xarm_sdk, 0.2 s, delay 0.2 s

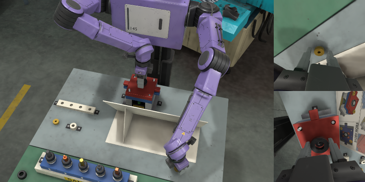R 250 14 970, 0 0 -100, 100 0 0, 51. L 583 257 848, -12 12 -99, -71 -71 0, 46. Base. Camera 1134 222 1975, -62 -17 -77, -26 97 0
right.set_servo_cartesian([249.8, 13.8, 970.1, -180.0, 0.0, 89.9])
right.set_gripper_position(461)
left.set_servo_cartesian([582.7, 256.6, 848.5, 179.8, 9.7, -45.2])
left.set_gripper_position(414)
base.move(0.0, 0.0, 0.0)

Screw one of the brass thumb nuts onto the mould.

right.set_servo_cartesian([249.1, 13.7, 952.8, -180.1, 0.0, 89.9])
right.set_gripper_position(370)
left.set_servo_cartesian([583.0, 256.9, 836.9, 180.3, 9.5, -45.1])
left.set_gripper_position(52)
